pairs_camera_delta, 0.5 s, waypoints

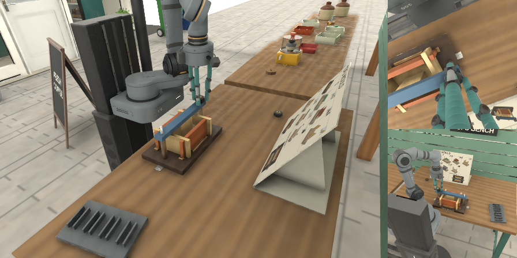R 22 -114 896, 4 82 56, 21 -56 80, 41. Base. Camera 546, -4 -83 -56

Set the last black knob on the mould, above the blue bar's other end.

position x=-1 y=-11 z=-7 rotation rx=+0.0 ry=+0.5 rz=+0.4 grip=+10 | base forward=+0 left=+0 turn_left=+0.0
